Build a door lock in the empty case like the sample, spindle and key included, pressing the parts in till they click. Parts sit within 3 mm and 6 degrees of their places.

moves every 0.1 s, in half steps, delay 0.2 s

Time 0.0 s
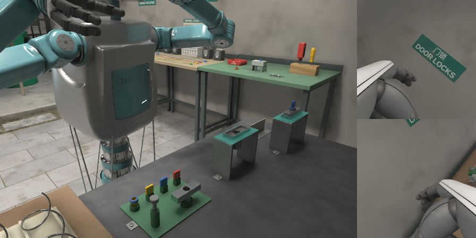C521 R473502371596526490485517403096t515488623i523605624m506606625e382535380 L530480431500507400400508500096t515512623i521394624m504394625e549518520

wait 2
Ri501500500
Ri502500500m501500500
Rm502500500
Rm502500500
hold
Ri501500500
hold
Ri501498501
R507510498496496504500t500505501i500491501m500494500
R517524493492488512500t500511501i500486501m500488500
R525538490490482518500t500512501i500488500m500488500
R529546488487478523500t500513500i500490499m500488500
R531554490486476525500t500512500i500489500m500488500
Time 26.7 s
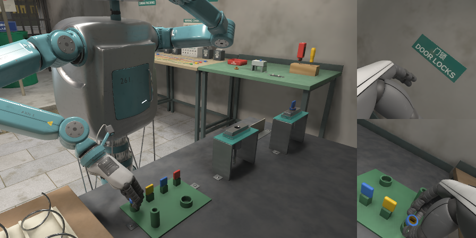C521 R476610381527595517571492430018t515527624i524560625m507559626e379536382 L530480431500507400400508500096t515512623i521394624m504394625e549518520

Rt501512498i499494499m500497498
Rt501511497
Rt501511497i499493498m499494498
hold
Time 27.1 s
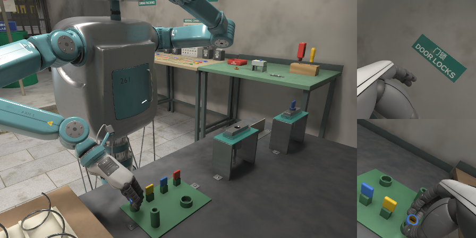C521 R475610381527595517571492430015t515530625i524560626m507560625e379536382 L530479431500507400400508500096t515512623i521394624m504394625e549518520

Rt501510498
Rm500495498
R500498500
R500484500
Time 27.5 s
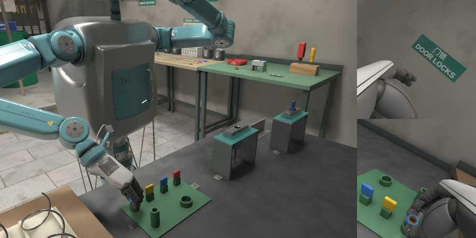C521 R476610381527595517571492430015t515529625i524559626m506559625e379536382 L530479431500507400400508500096t515512623i521394624m504394625e549518520

R500466500
R507444504
R516430512
R541434529500502500500t501512497
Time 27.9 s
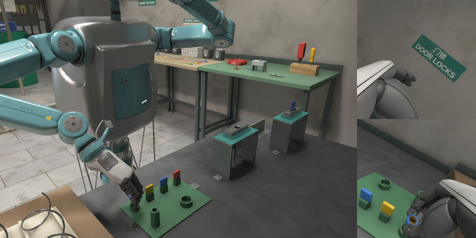C521 R476603381527595516571492430015t515529625i524558626m506559625e378533382 L530479431500507400400508500096t515512623i521394624m504394625e549518520

R566446546t502513496i498493498e550554486
R583454555500502500500t502515496m500494498
R586454557i498492497
R584456559500502500500
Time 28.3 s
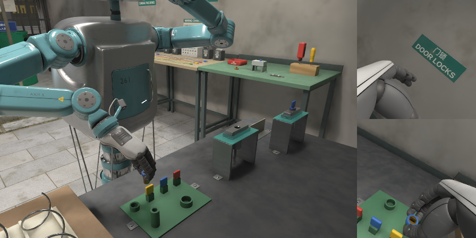C521 R486592387527595516570492429014t515530625i524559626m506559625e382537381 L530480431500507400400508500096t515512623i521394624m504394625e549518520

R583456557
R584456556499502499500
R584456556499502499500e625528512
R584458556500502500500e626512518
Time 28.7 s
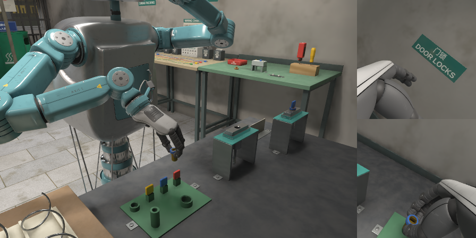C521 R506582401528595516569492428014t515530625i524558626m507559625e411555380 L530479431500507400400508500096t515512623i521394624m504394625e549518520

R584458556500502500500e623504527
R586464557500502500500e620500534
R587470559e613494541
R589482560500502497500e602492548
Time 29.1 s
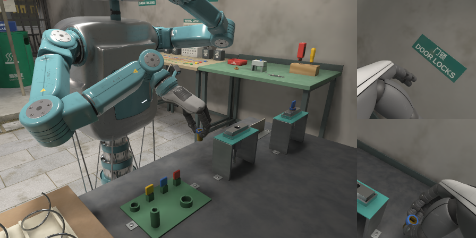C521 R524573413528595515568492427014t515530625i524558626m507559625e437556385 L530480431500507400400508500096t515512623i521394624m504394625e549518520

R589490560
R580498555
R568502547500500500500
R550508534
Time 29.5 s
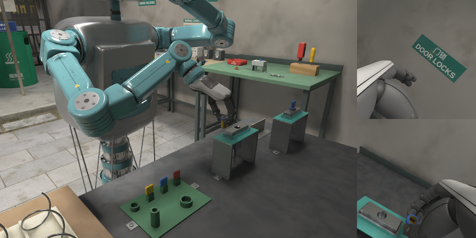C521 R540570424528595515567491426014t515530625i524558626m507559625e453555393 L530479431500507400400508500096t515512623i521394624m504394625e549518520

R535510523
R516508512
R504502504
hold
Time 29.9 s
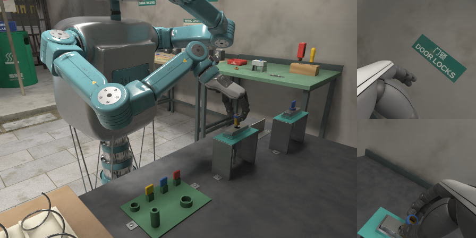C521 R550572431528595515567492426014t515530625i524558626m507559625e464554402 L530480431500507400400508500096t515512623i521394624m504394625e549518520

hold
R501508501497494503500
R501514501495488506500
R501516501495490506500
R500516500
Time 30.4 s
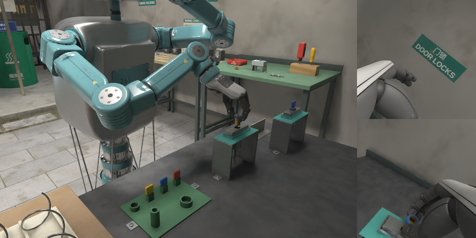C521 R550573431526595514569492428014t515530625i524558626m507559625e464554402 L530479431500507400400508500096t515512623i521394624m504394625e549518520

R500518500
R500518500t501511497i499494498m500496498
R500512500t500504499i500498499m500499499
Rt500499500i500501500m500501500
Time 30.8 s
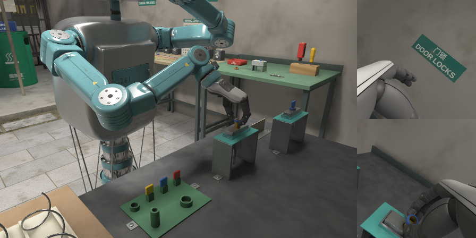C521 R550576431524596513572492431014t515530625i524558626m507559625e463555402 L530479431500507400400508500096t515512623i521394624m504394625e549518520

Rt500499500i500501500m500501500
Rt500498500i499502500m500502500
Rt500497500i499502500m500502500
Rt500495500i500507500m500507500
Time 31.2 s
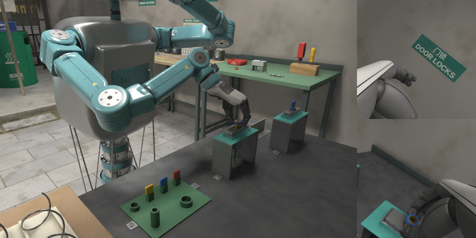C521 R550578431524596513572492431018t515528625i524560626m507561625e463556402 L530480431500507400400508500096t515512623i521394624m504394625e549518520

Rt500497500m500506500
Rt500501500m500504500
Ri500501500
hold
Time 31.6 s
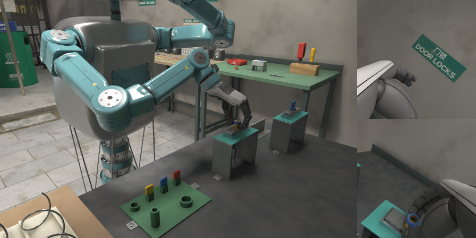C521 R550578431524596513572492431027t515524625i524566626m507566625e463556402 L530480431500507400400508500096t515512623i521394624m504394625e549518520

hold
R500490500e504488496
R500478500t500504500i500496500m500497500
R501474499t500506500i500493500m500495500
R500478500500500503500t500506500m500495500
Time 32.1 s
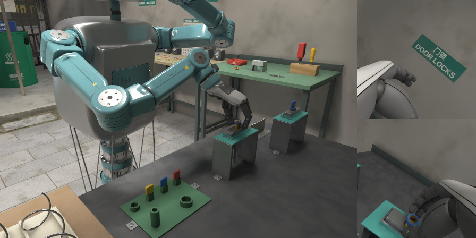C521 R550576431524596513572492431026t515526625i524567626m507567625e463554401 L530480431500507400400508500096t515512623i521394624m504394625e549518520

R501486501496498507500t500506500i500493500m500495500
R503494503492494512500t500506500i500493500m500495500
R504498501490492515500t500505500i500493500m500495500
R503498500490490518500t500506500i500493500m500494500
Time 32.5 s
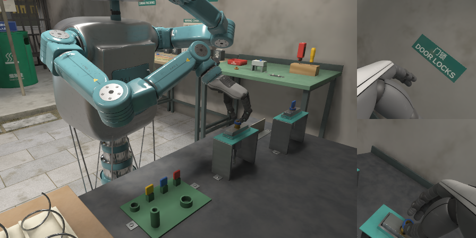C521 R550573431521597512573493432012t515533625i524559626m507561625e466551402 L530479431500507400400508500096t515512623i521394624m504394625e549518520

R503498500490490518500t500506499i500495499m500494499
R503498503490492515500t500506500m500494500
R503500503490492515500t500503499i499497499m500499499
R503500503490492515500t500506498i499497499m499498499
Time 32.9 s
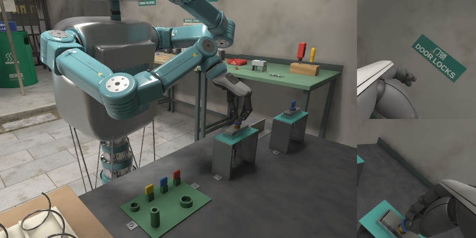C521 R551572431508600505578497437000t515540625i524551626m507554625e470547404 L530479431500507400400508500096t515512623i521394624m504394625e549518520

R503506500t501511496i498494498m499496498
R500512500497498503500t501510497
R499518499t500503499i499498499m500499500
R500520500
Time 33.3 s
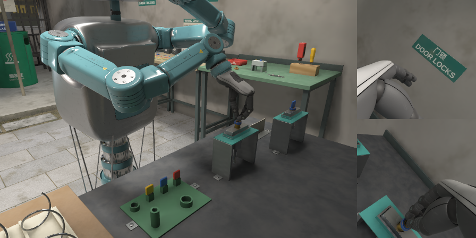C521 R551573431500600500580500441000t515543624i524550626m506552625e472545406 L530479431500507400400508500096t515512623i521394624m504394625e549518520

R500526500t501506498i499496499m500498499
R499532499t502512496i499494498m500496498
R499534499
R500540497i498494497
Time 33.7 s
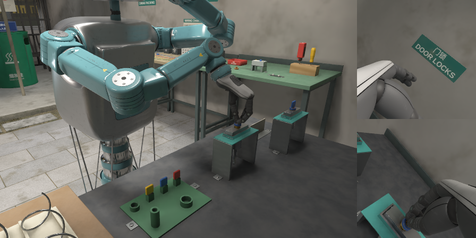C521 R551575431501600500581499441000t515543624i523550625m506552625e472546406 L530479431500507400400508500096t515512623i521394624m504394625e549518520

hold
R499534499
Rt502511496
hold
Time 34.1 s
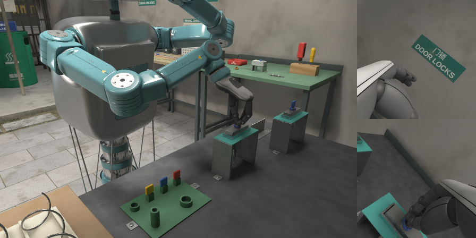C521 R551577431502600500581498441000t514544624i523550625m506552625e471547406 L530479431500507400400508500096t515512623i521394624m504394625e549518520

R497532497
R494516495
R487498491
R475478483503504500500e484490475
R463462478508506491500t502510496
R450468472513512482500t501503498i499499499m500500499
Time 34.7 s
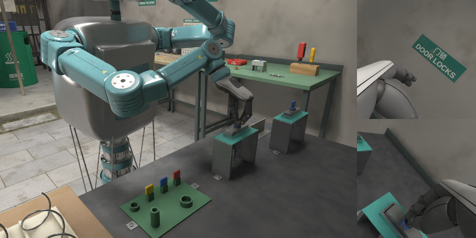C521 R550576431500600500581500441000t515545624i524551625m506552625e471547406 L531480431500507400400508500096t515512623i521394624m504394625e549518520

R440488465516516476500t501491500i501510501m500509500
R434498460518518473500t500483501i501515501m500514501
R434504460518518473500t500483501m500513501
R433512461514516481500i500509500
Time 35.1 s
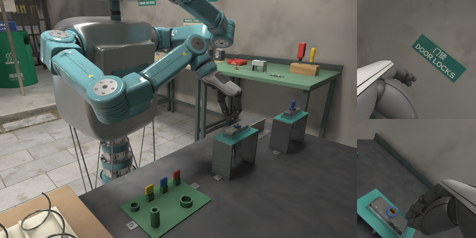C521 R540571425512599507575496435000t515544623i524553625m506554624e461550396 L530479431500507400400508500096t515512623i521394624m504394625e549518520

R431520460509510487500e410522463
R424532456505504494500e400512462
R418542451e389508466
R415548451e382502473
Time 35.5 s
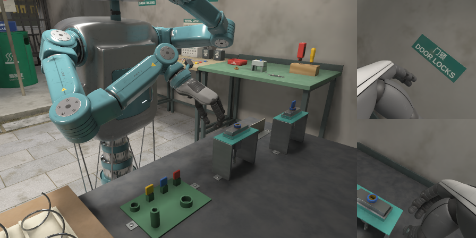C521 R527573417529595515567492426024t515527624i524566626m506567625e442557387 L530479431500507400400508500096t515512623i521394624m504394625e549518520

R415552451e377492479
R413552450e374478485
R416552450e379466492
R428554458e399464499
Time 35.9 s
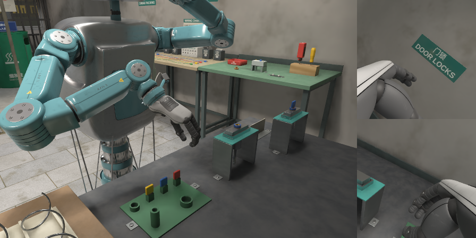C521 R509582407530594516567492426025t515527624i524567626m506567625e417558381 L530479431500507400400508500096t515512623i521394624m504394625e549518520

R444554469
R466552481
R485544490
R496526496
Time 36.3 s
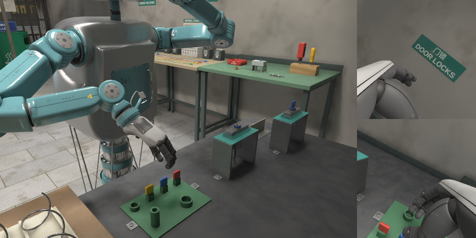C521 R493595398529594516567492426025t515527624i524567626m506567625e393551381 L530479431500507400400508500096t515512623i521394624m504394625e549518520

hold
hold
R500500500
R501504501t500502500i500498499m500498500
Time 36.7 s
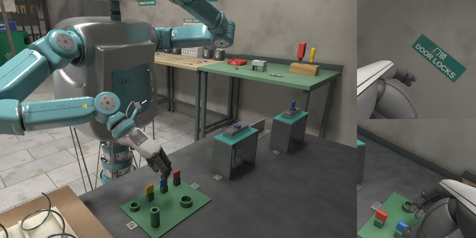C521 R492599397529594516567492426025t515527624i524567626m506567625e392551381 L530479431500507400400508500096t515512623i521394624m504394625e549518520

R504516501t500505499i499495499m500498499
R507530504t500502500i500498500m500498500
R509536505t501505499i499497499m500498499
R507534504t500499500i500501500m500500501
R503520503
